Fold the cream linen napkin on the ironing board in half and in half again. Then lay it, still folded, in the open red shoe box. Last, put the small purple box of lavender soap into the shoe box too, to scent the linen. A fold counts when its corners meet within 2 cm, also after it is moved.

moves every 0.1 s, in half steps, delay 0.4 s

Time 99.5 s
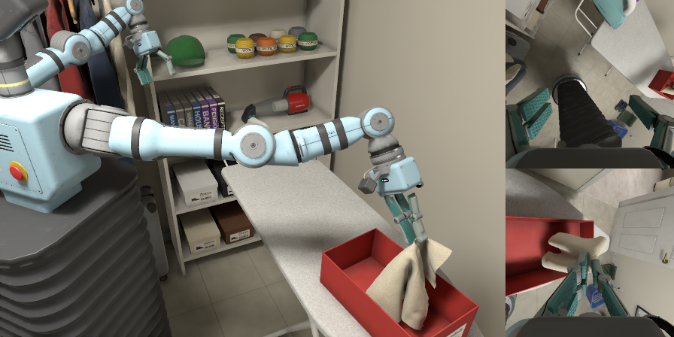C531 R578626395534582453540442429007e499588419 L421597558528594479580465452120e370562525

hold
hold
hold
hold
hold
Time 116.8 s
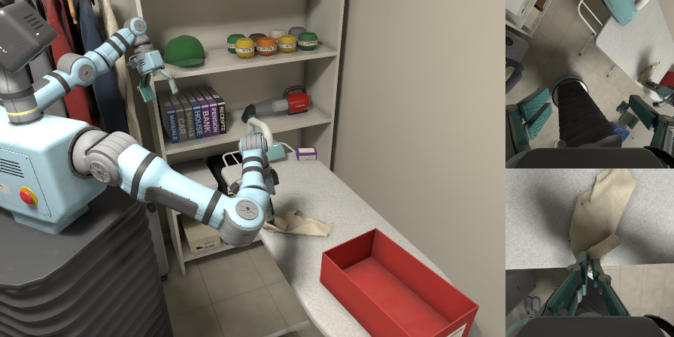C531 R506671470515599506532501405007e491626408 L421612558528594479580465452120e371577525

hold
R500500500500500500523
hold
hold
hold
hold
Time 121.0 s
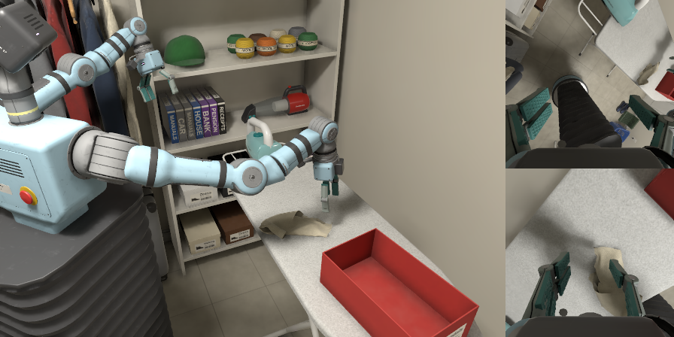C531 R551663477514599506463511408067e493621443 L421612558528594479580465452120e371577525

R505532495493526495500
R505548495485516494500
R502544498486508496500
R500536502492502497500
R500530502496500497500
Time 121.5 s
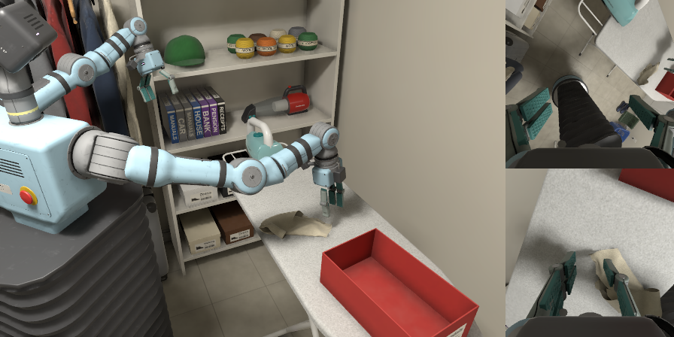C531 R553668474516599500435511425041e493621444 L421612558528594479580465452120e371577525

R498526500
R496514497498500502500
R497506495495500503491
R497502493
R495502493500498500483
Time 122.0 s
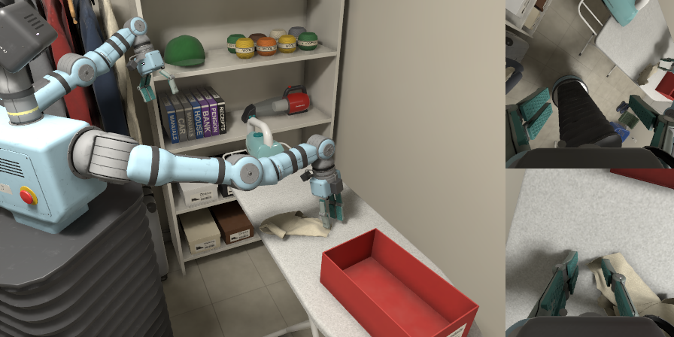C531 R554679474519598490429506430040e490622450 L421612559528594479580465452120e371577525

R493502491502500498500
R491502491502500498490
R491502491503500496490
R491502491503500496492
R491502491502500498493
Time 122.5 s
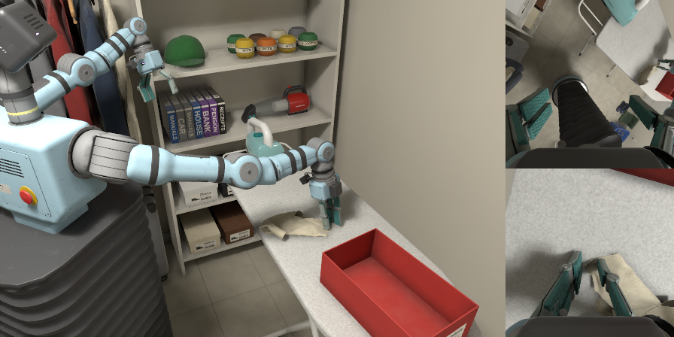C531 R553681473518598488429504429023e490622450 L421612559528593479580465452120e371577525

R491502493502500498495
R495502495
hold
R498502498500500500495
hold
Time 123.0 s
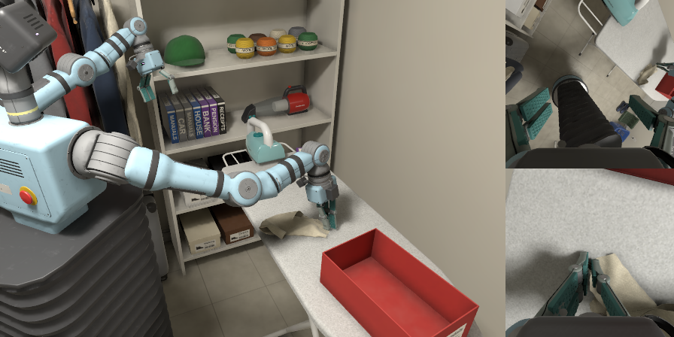C531 R551681471521597491429509430003e490629442 L421612558528593479580465452120e371577525

R498500498
R498496498
R500478500500498502500
R500458500499498504500
R500442500
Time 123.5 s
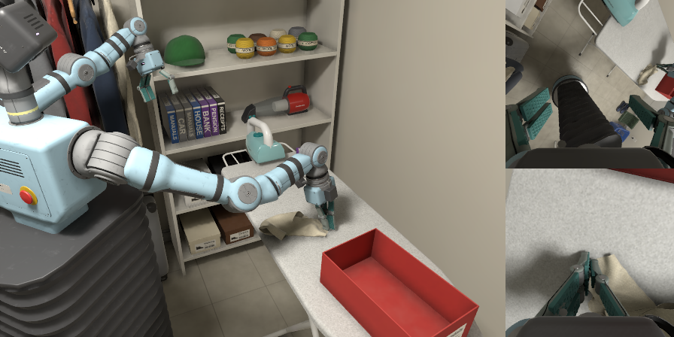C531 R550681471522597492429511430001e489631439 L421612558528593479580465452120e371577525

R500434500499500504500
R500444500
R500460500
R500478500
hold
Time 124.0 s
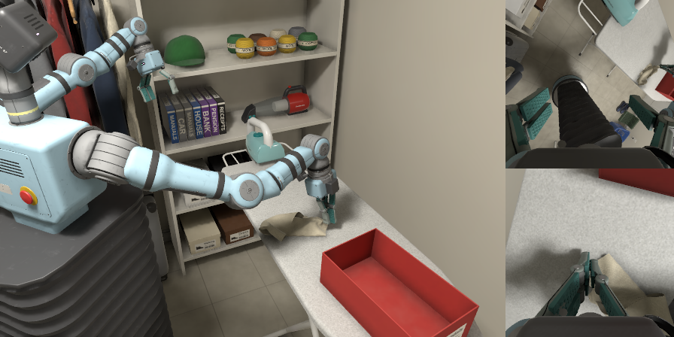C531 R550673470520598492430509429001e491628439 L421612558528594479580465452120e371577525

hold
hold
R502476502506500501500
R508448503512500504500
R511424506517502507500
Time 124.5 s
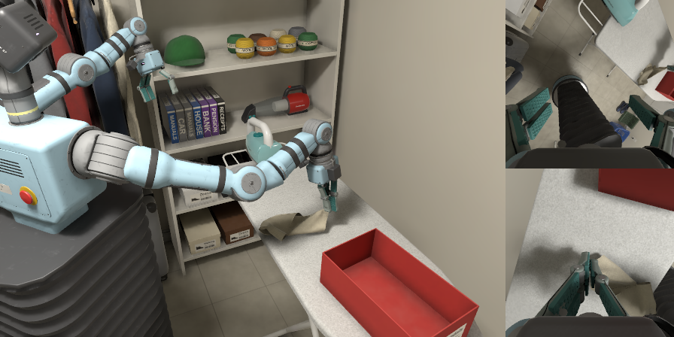C531 R550664470519598492430508429001e492624441 L421612558528594479580465452120e371577525

R515410508521502507500
R517402507519502507500
R517398507518504505500
R517400507512504498500
R519400505507506491500
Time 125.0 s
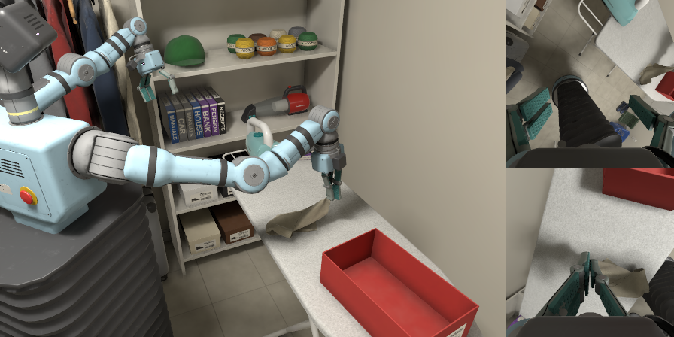C531 R552652472516599502429512431001e494618441 L421612558528594479580465452120e371577525

R520406503506506485500
R520408503507506481500
R522408499507506477500
R524404500510506473500
R524406500510506473500
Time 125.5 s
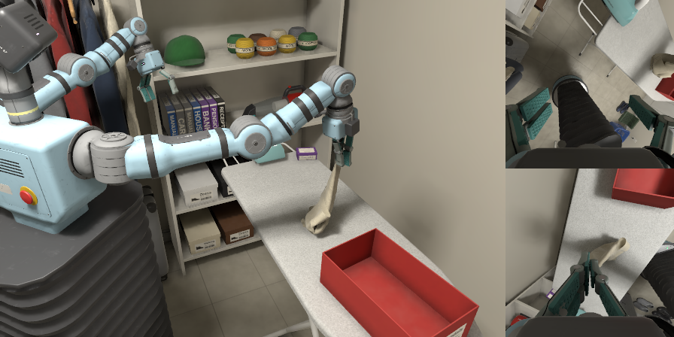C531 R557625473516598514426522436001e496596447 L421612558528594479580465452120e371577525

R524406500510506475500
R522410499510506475500
R520420499509506477500
R516438500509504479500
R510462501506502485500
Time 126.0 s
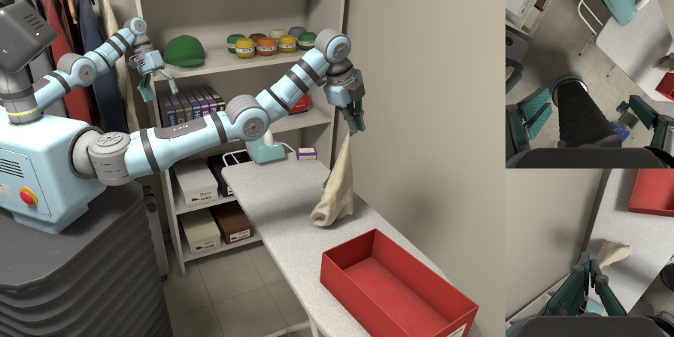C531 R562603473535591521429540442000e495585448 L421612558528594479580465452120e371577525

R506484501
hold
R502500500500500498500
R500500500
hold
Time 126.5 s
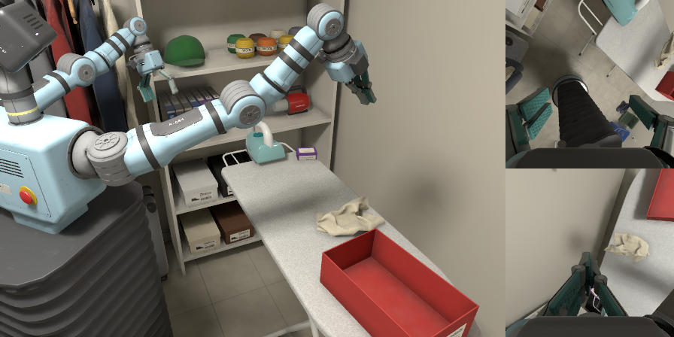C531 R567584472552581526436557448000e493577448 L421612558528594479580465452120e371577525

hold
hold
hold
hold
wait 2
R498516502496494501510
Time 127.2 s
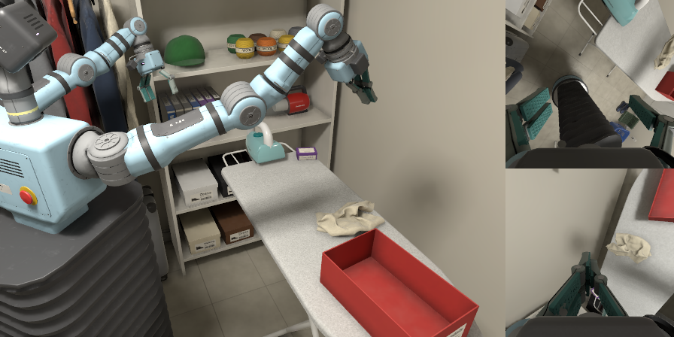C531 R567584473553581526437558448000e493578448 L421612558528594479580465452120e371577525

R495534505490486502522
R493554509483478504500
R492566513481474505530
R492574513481470507500
R490574511481470507521
R490572511481470507500
R490570511481470507522
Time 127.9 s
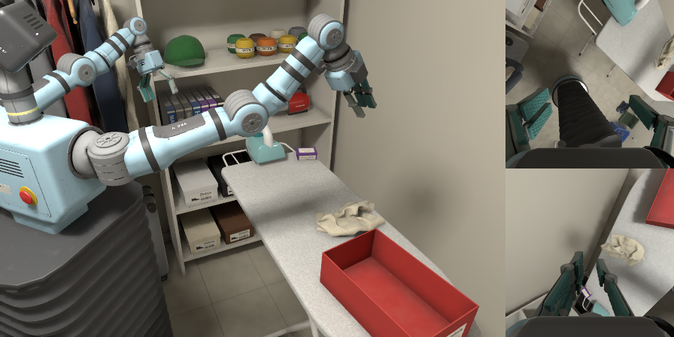C531 R566592474548584525443552436025e494582448 L421612558528594479580465452120e371577525

R490570513483468508500
R490572511485468508522
R491572509485470506500
R489574506485470506518
R487578506490470502500
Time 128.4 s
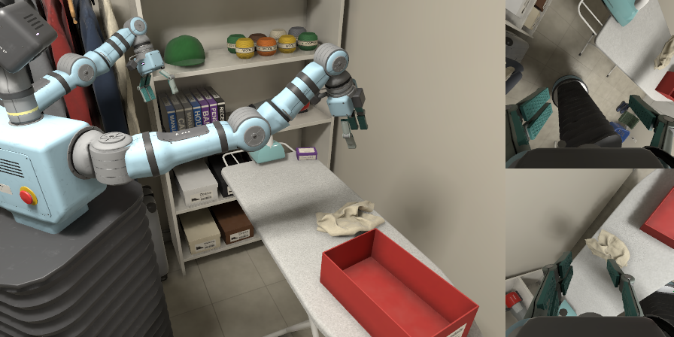C531 R564613477536591521461535414066e496592448 L421612558528594479580465452120e371577525

R487582504492474499515
R488584500492476497500
R486584498494476497515
R486584498494476497500
R486582498494476497510
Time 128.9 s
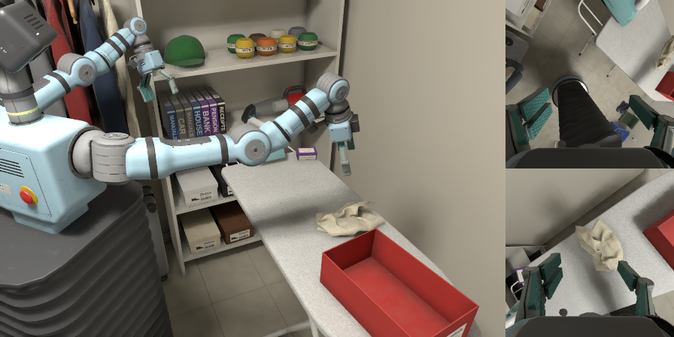C531 R561634480527595518487522403094e496602448 L421612558528594479580465452120e371577525

R488566498496480497500
R490546499496486497500
R494524499
R498508500500498500500
hold
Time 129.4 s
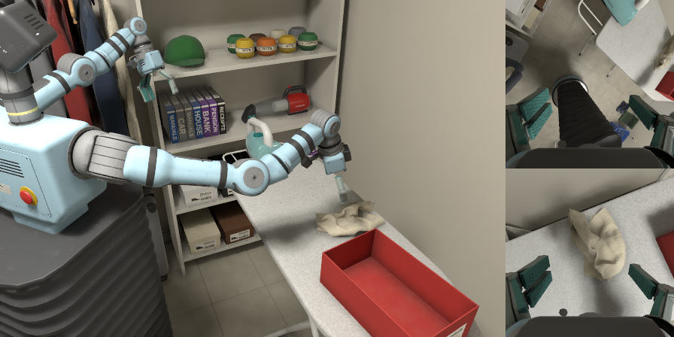C531 R558654480526595517507516401120e494619440 L421612558528594479580465452120e371577525

hold
R500498500511542508486
R500498500524582516472
R498500500528598518500
R498500500528598518467
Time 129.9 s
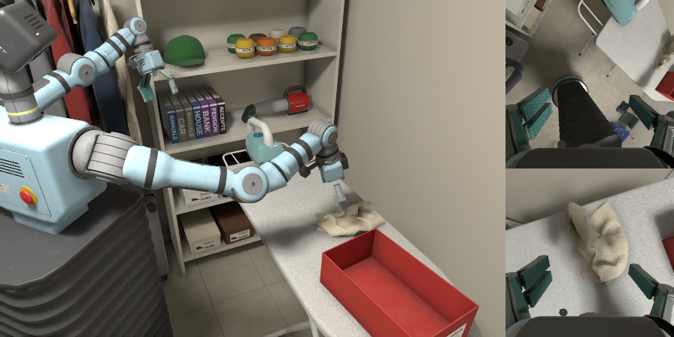C531 R557661479527595517514514402120e494622437 L421612558528594479580465452120e371577525

R500500500528598518500
R500498500528600518487
R498498500528600518500
R498498500528598516480
R500500500528598516500
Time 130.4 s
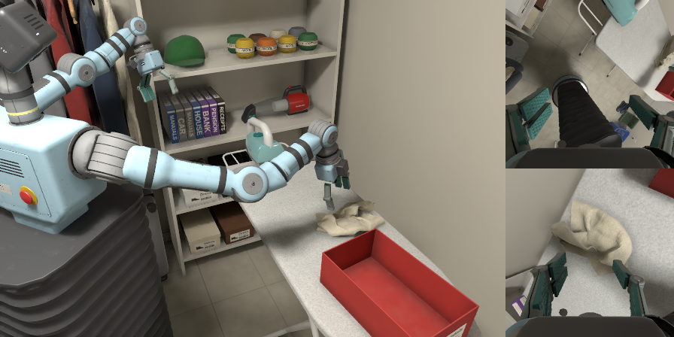C531 R557661479526595517441530425078e494622437 L421612558528594479580465452120e371577525

R500500500524590516500
R496500499511558506500
R490502499497526495500
R482504497486512486500
R478506497481512481500
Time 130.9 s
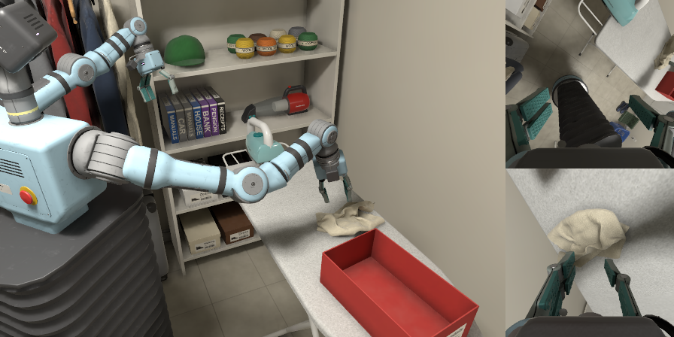C531 R557661479527595517404527502050e494622437 L421612558528594479580465452120e371577525

R476508496477514478500
R476508496475514478500
R476508496475514478500
R476508496475514478500
R477508494473514478500
